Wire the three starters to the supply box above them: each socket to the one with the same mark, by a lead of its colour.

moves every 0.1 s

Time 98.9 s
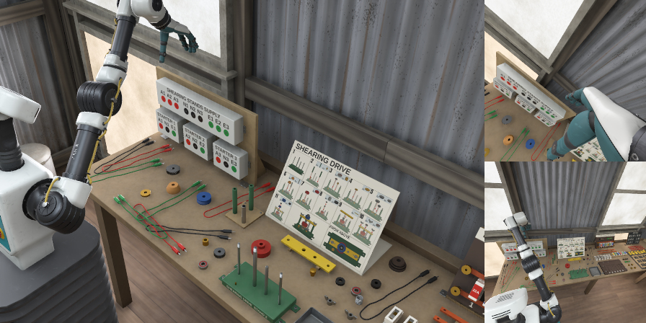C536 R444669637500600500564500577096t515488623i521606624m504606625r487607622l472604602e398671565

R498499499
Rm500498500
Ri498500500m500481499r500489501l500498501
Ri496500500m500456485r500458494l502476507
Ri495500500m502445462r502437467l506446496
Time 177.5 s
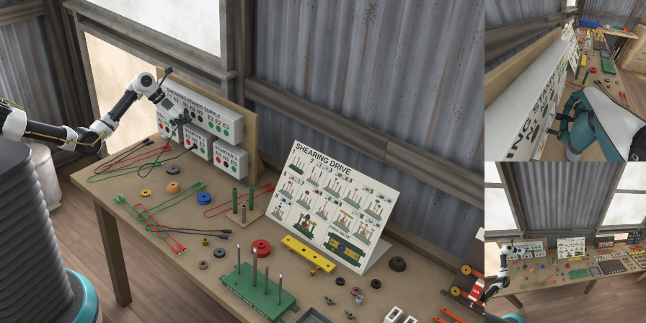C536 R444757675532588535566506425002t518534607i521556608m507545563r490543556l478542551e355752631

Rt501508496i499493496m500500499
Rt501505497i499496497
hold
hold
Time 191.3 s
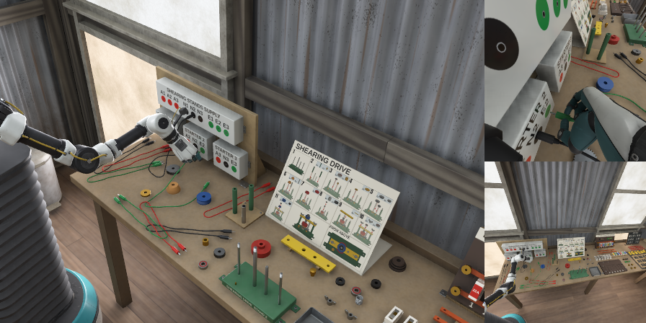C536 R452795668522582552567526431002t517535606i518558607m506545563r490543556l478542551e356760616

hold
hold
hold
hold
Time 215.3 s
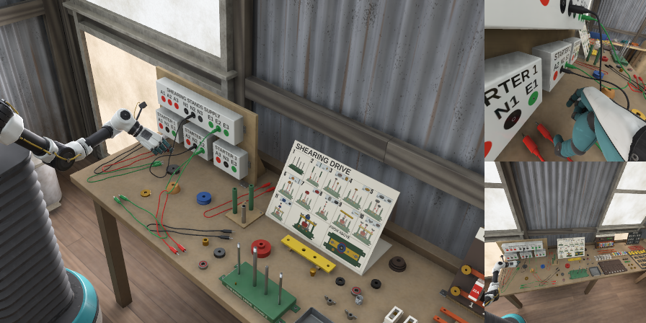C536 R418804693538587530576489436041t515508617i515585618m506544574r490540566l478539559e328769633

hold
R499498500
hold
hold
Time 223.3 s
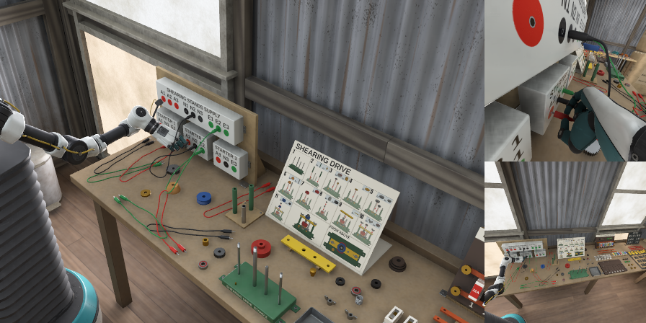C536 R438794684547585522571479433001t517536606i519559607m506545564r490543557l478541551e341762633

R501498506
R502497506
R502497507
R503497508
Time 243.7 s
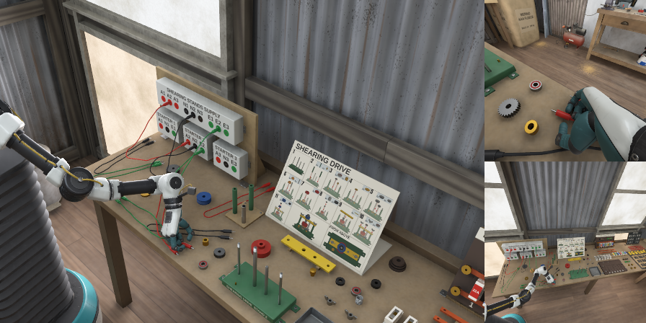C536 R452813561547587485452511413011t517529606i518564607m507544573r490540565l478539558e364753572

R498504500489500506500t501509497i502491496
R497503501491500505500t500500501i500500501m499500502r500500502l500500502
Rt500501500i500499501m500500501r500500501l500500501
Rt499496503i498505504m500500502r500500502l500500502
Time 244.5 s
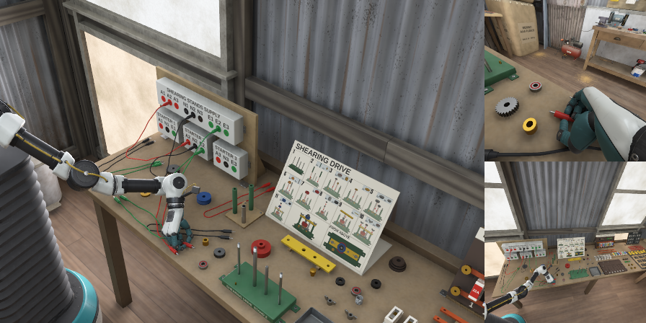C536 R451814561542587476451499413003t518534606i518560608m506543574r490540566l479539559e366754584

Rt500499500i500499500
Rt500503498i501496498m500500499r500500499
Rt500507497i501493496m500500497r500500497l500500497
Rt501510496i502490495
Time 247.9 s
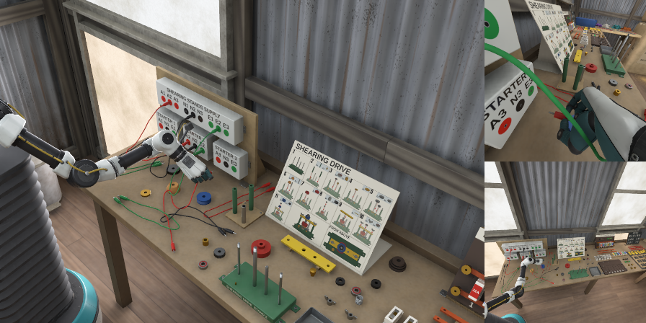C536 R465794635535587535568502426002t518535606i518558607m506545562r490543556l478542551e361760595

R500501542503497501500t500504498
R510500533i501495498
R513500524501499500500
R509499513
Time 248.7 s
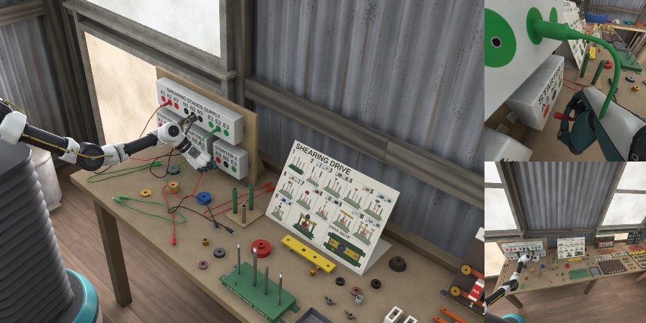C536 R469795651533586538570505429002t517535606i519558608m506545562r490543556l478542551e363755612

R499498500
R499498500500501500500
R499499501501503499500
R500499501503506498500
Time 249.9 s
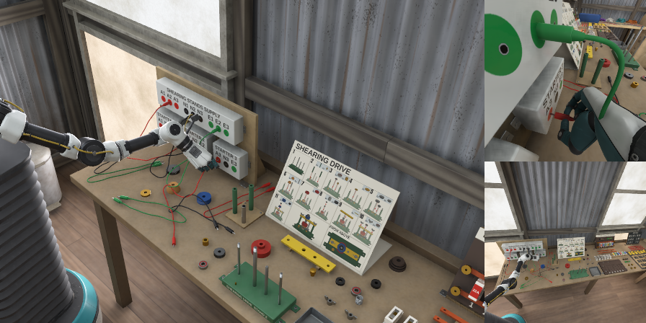C536 R471795652537585538566505425002t517535605i519558608m506545562r490543556l478542551e363752617

Ri501493497
Rt501508497i501492496
Rt502509496
Rt503515492i503486491m500499502r500500501
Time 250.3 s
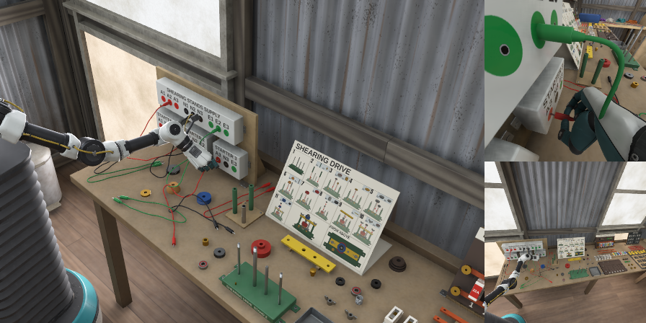C536 R471795652537585538566505425002t516535606i518557608m506545562r490543556l478542551e363752617

R500497502t504523485i505479484l500499501
R501497503t505525484i506477483m500500501
R502497504t505525483
R502497505m500501499r500500499l500501499
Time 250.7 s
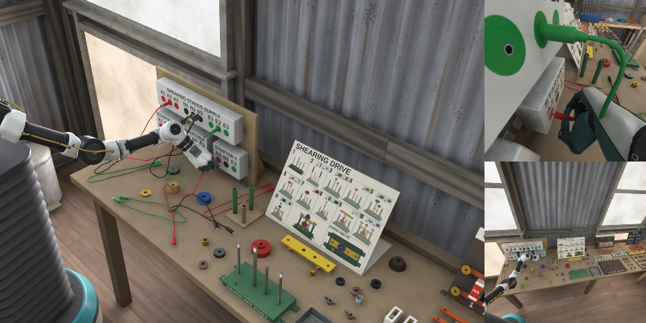C536 R471795653537585538566505425000t516536606i518557608m506545564r490543557l478541552e363751618

R502497505i506476482
R501497506t505525483
R502497507
R502497508
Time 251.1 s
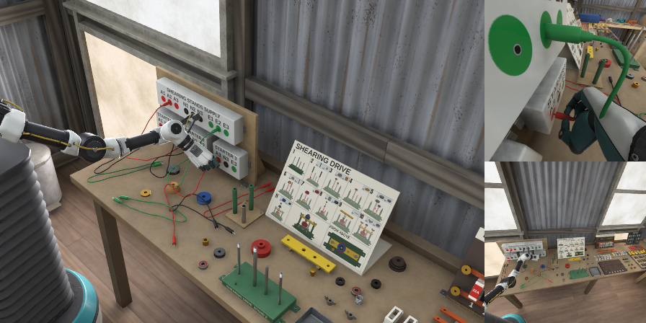C536 R472795654537585538565505425000t516536606i518557608m506545563r490543556l478542551e364749620

R503497509
R503497510
R503497511
R503497512
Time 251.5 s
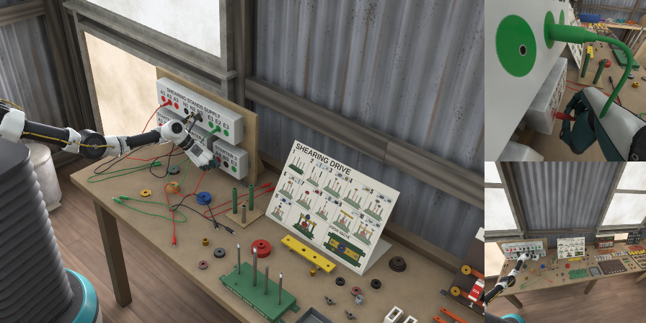C536 R472795654537585537565505424000t514537605i518558608m506545563r490543556l478542551e364747622

hold
R502497510
hold
hold
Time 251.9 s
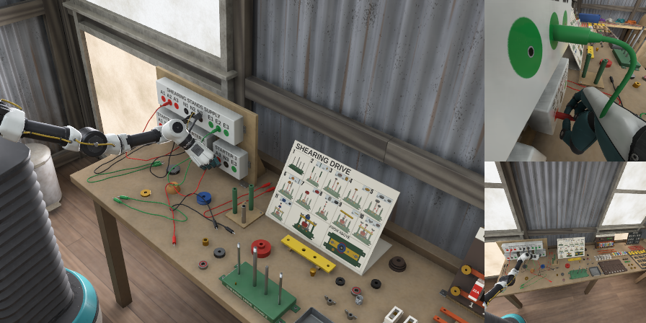C536 R473795655537585537565505424000t514537605i518558608m506545563r490543556l478542551e365746623

R501496509
hold
R501496510
R501496511
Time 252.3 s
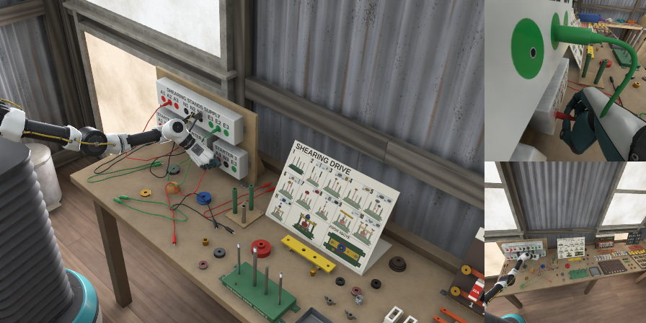C536 R473795655537585537565505424000t514537605i518558608m506545563r490543556l478542551e365746623

hold
hold
R500497505
R499498500t506519488i504479486m500500499
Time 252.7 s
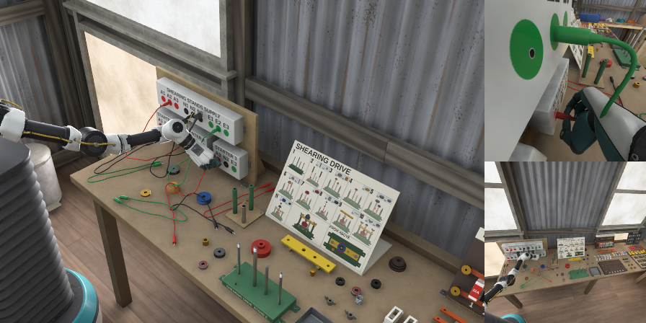C536 R473794655537585538565505424000t514537605i518558608m506545563r490543556l478542551e365746623

R498498499t506517491i504482489
R498498500t505516492i503483490
Rt504511494i502488492m500499503r500499502l500499501
R498498501t503502499i500498497m500499506r500499503l501498505
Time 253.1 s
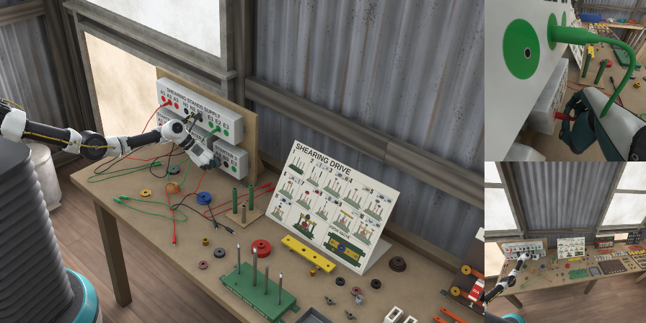C536 R473795655537585538566505425000t515536606i519558608m506545564r490542557l478541551e364748621

R492497494t502495502i499505499m500499510r500498508l501497506
R484495484t502495501i499505500m500500506r500499505l501498506
R477494472498499500500t501488501i498511500m500501504
R475490465496498500500t500490501m500500502r500500502
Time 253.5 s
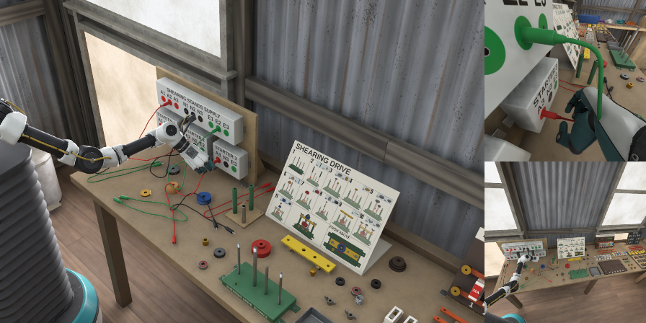C536 R467793647537585537566504425013t517528607i517567608m506545572r490541563l479539558e362756610

R478489459495500501500t500494500i499505500m500499503l500500502
R484489455495504501500t500499499r500500502
R492490452496511501500t500501499r500500502
R498492453498516500500
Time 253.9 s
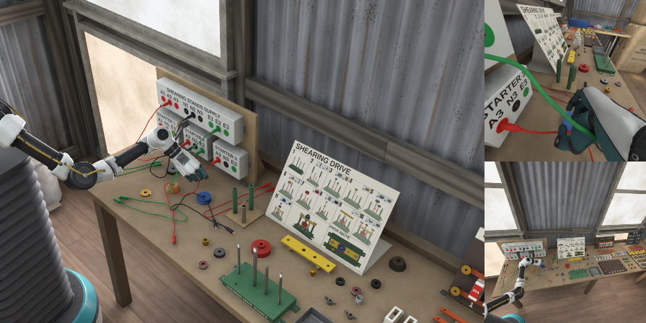C536 R461790631538587530561500421017t517524606i517569608m506543574r490541565l478539560e360760592

R502493455500519500500
R502494455500520500500
R500495457500520500500
R496497459499519500500
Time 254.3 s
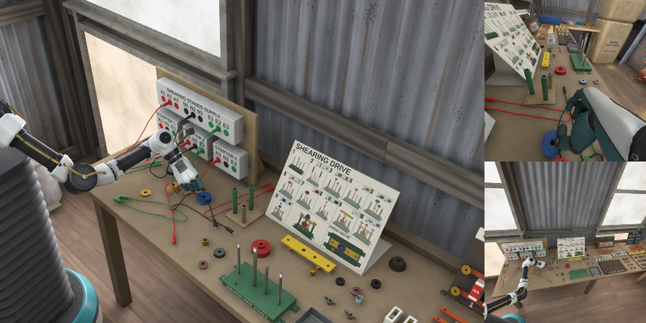C536 R463789610546587517535500406017t517525606i517569608m506543574r490541566l478539560e363757584

R491500462499520500500
R487502466500520500500
R483505469500520500500
R481506471500519500500
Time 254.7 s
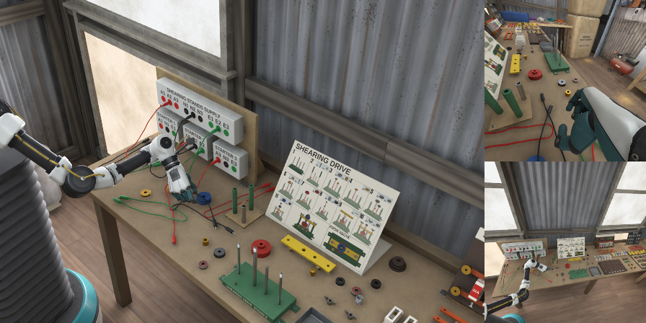C536 R458790597549587505511500401017t517525606i517569608m506543574r490541566l478539560e363756578

R480507471500519500500
R481506471500519500500
R481508472500520501500
R481509473500520501500
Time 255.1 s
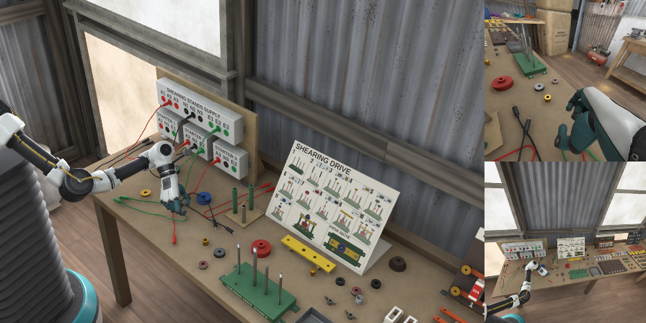C536 R450794584548587491480500402017t517525606i517569608m506543574r490541566l478539560e363755573

R480513474499520500500
R480517475499519500500
R480520478500519500500
R481520480500518500500
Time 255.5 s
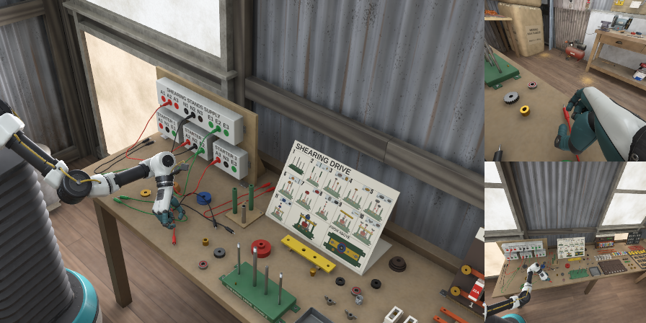C536 R442802573544587478455500411017t517525606i517569608m506543574r490541566l478539560e362755571

R484517485500515500500
R489512490500511500500
R494505495
R497501498
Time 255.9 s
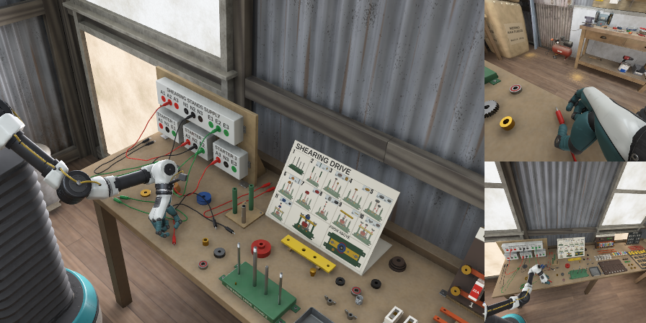C536 R439807570540587472444500417017t517525606i517569608m506543574r490541566l478539560e361756572

hold
hold
hold
R500503498500503500500
R501508495500506500500
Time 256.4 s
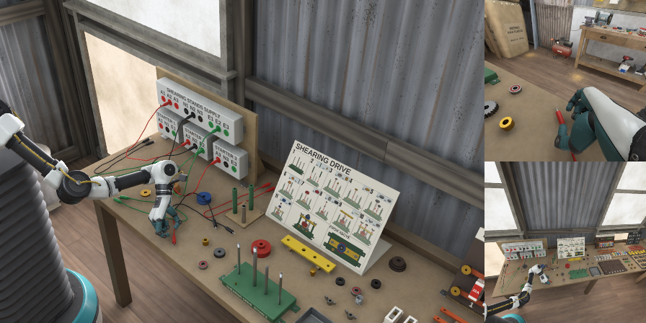C536 R439807569540587472444500417017t517525606i517569608m506543574r490541566l478539560e361757573

R502512494500506500500
R502512494500504500500
R502511496
R501509498
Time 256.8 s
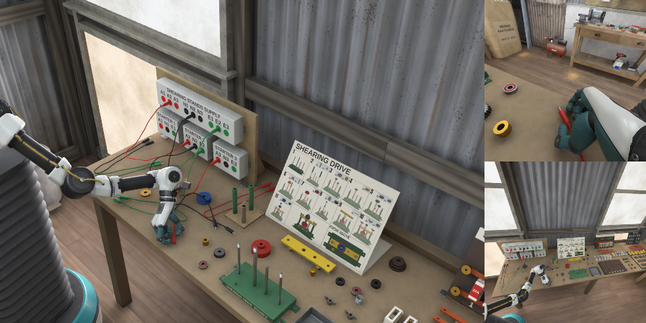C536 R440813567538588470438500422017t517525606i517569608m506543574r490541566l478539560e362757579

R500505499
hold
hold
Rt500504500i501495500
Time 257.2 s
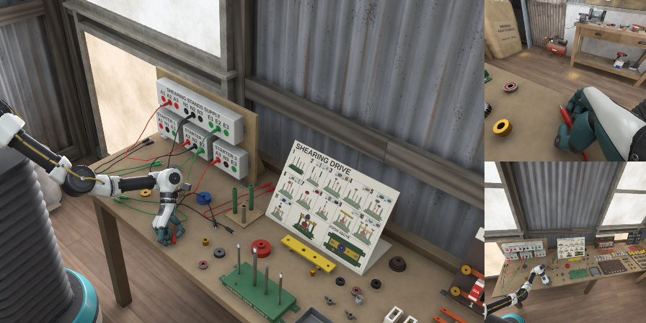C536 R441814566538587469438500422016t517525606i517569607m506543574r490541566l478539560e362757581

hold
hold
Rt499503501i500496501
Ri500496501
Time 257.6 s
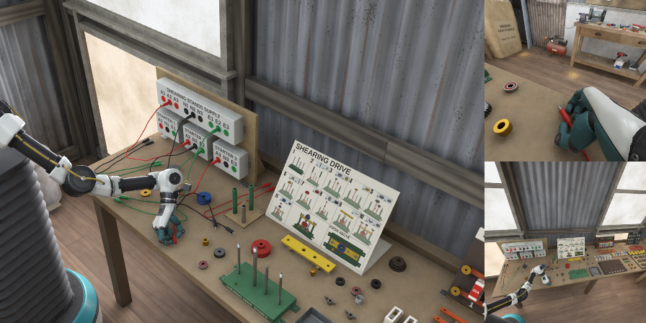C536 R441814566538587470438500422011t518528606i518564607m506543574r490541566l478539560e362757581

Ri500496501
Rt499503500i500495500
Rt500504500i501495500
Rt500502500i501495500
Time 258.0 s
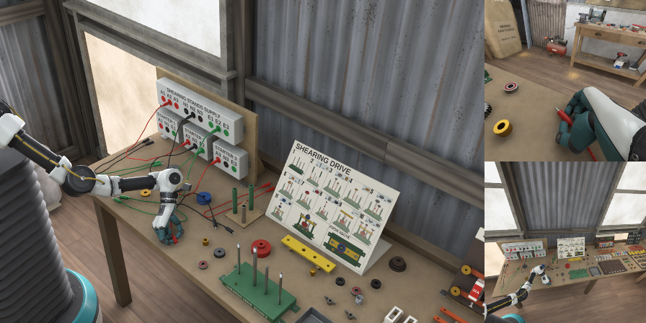C536 R441814566538587469438500422007t518530606i518560608m506543574r490541566l478539560e362757581

Rt500502499i500498499m500500499l501500499
Rt500506497i501495496m500500497r500500497l501500497
Rt500509496i501493495
Rm500500497r500500497l501500497
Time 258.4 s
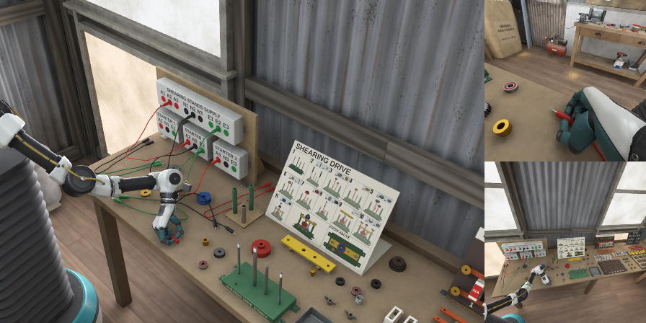C536 R441815566538587469438500422003t518533605i519557607m506543572r490541564l479539558e362757581

Rt500508497i501491496m500500497r500500497l501500497
Rm500500497
Rm500500497r500500497l500500498
Rm500500497r499500497l500500498
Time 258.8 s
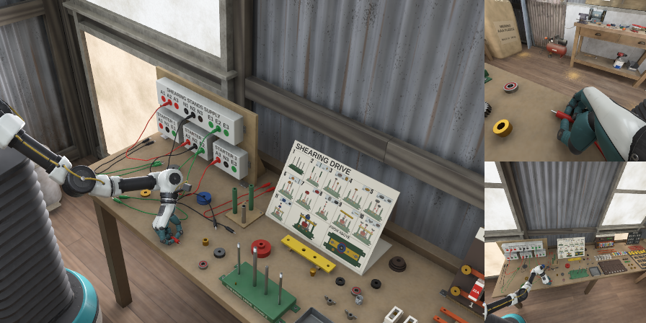C536 R441814566538587469438500422001t518535605i519557607m507543568r491540560l479539554e362757581

hold
Rt501507497m500500497r500501497l500501498
R498495501501499500500
R499485501501496500500
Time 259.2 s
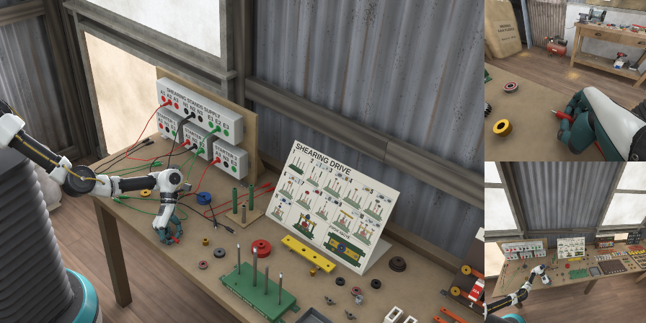C536 R441814566538588470438500422001t518535605i518557607m507544565r490541557l479540552e362757580

R500474503500491500500t501506498i501492496m500501498r499501499l500501499
R501468507500487500500t501502499i501495498
R501470513500484500500i501496498r499501499l500501499
R502475517500482500500t501502499m500501499r500502499l500501500
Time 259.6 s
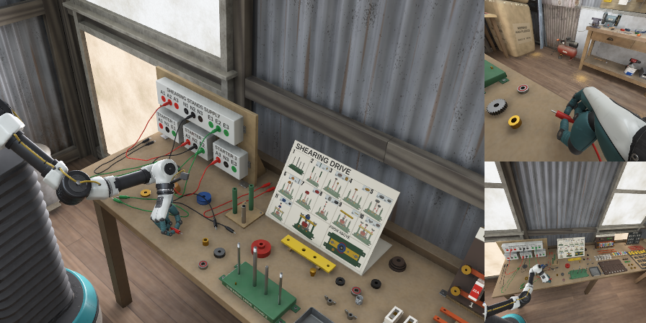C536 R442804569542588477452500413002t518535606i518557608m507545563r490542556l478541551e362754569

R503480520500480500500
R504482521500480500500r500501500
R503482523500480500500t500502499
R502481524500480500500
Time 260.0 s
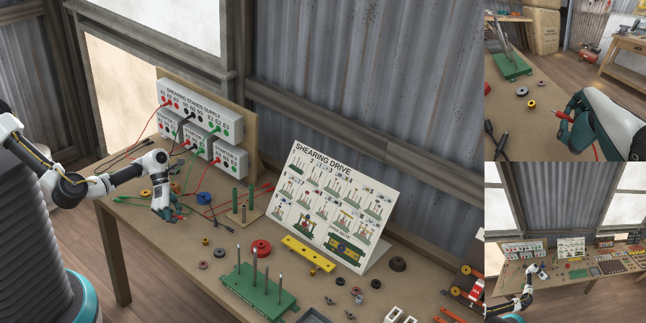C536 R443798577547588488474500403002t518534606i519558608m507545562r490543556l478542551e361752562

R500479527500480500500
R498477532500480499500
R496477536500481499500
R495475540500480499500
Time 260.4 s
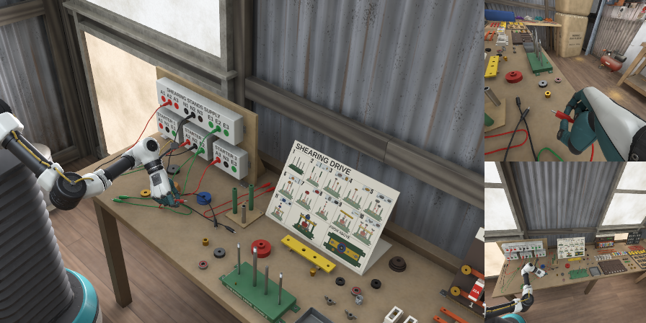C536 R443788591549587502505500400003t518534606i519558608m507545562r490543556l478542551e361749558

R494475542501480499500
R494474542501480499500
R494474543501480499500
R492475544501480499500
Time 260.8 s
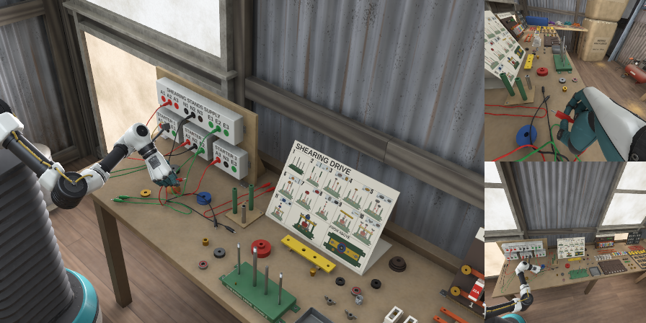C536 R441778608547587517533500406003t518534606i519558608m507545562r490543556l478542551e361751561

R489476546501481499500
R486477548502482500500
R483478549503484501500
R480480550503486502500
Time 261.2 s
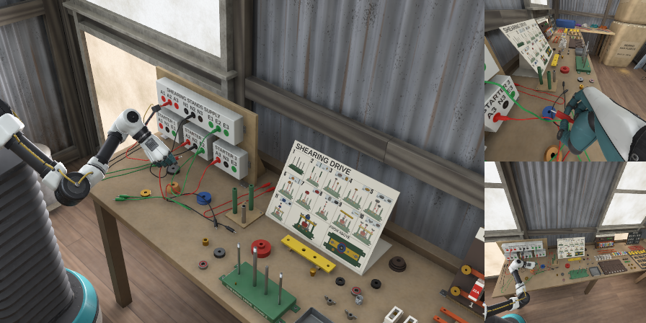C536 R437771625542586529554502416003t518534606i519558608m507545562r490543556l478542551e359758573

R478482550503488503500
R476484550504488503500
R476484550504489503500
R477484550504489504500
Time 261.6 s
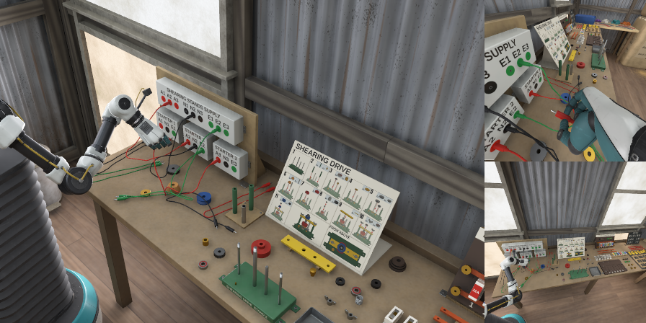C536 R428764646533586539567508426003t518534606i519558608m507545562r490543556l478542551e354766595

R481486546504491505500
R486490538503494505500
R491492531502497505500
R492493528502497505500
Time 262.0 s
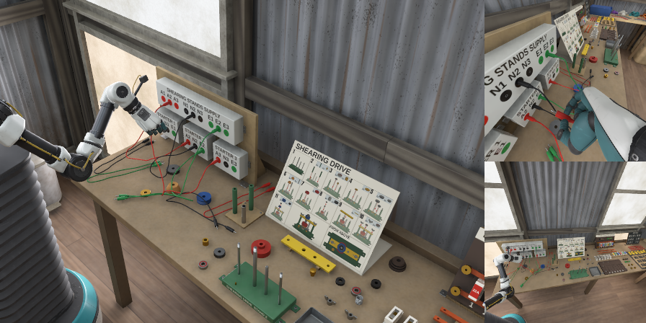C536 R420759665521586547574517435002t518534606i519558608m507545562r490543556l478542551e349766614

R493493535503498507500
R495493546503498509500
R501493550503499509500
R509495544502499507500
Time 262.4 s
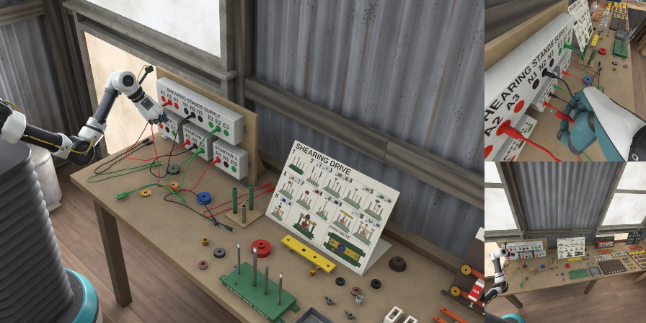C536 R419757679511586550574526438002t518534606i519557608m507545562r490543556l478542551e348758631

R515498533501500504500t502503498i501495497
R517499524t502504498i501494497
R513499515t502505498i501493496
Rt501506498i501492496
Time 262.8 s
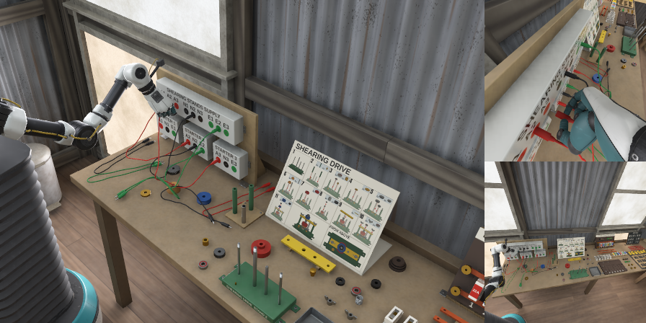C536 R425757693507586551572531438002t518534606i519557607m507545562r490543556l478542551e350749639

R500498501t501505498i501493497
R498498500t501502499i501496498
hold
hold
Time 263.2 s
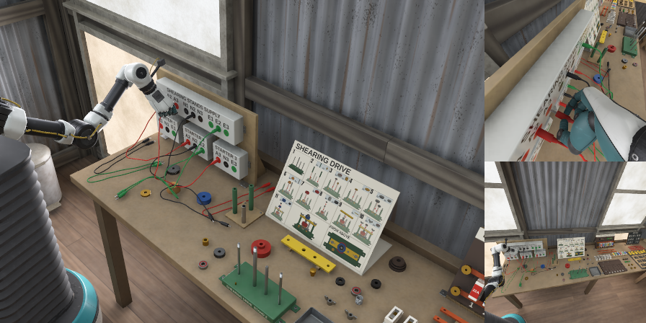C536 R426757694507586551572531438002t519534606i519557608m507545562r490543556l478542551e350749640

R499499500500499500500
R499499500499498500500
hold
R500497500
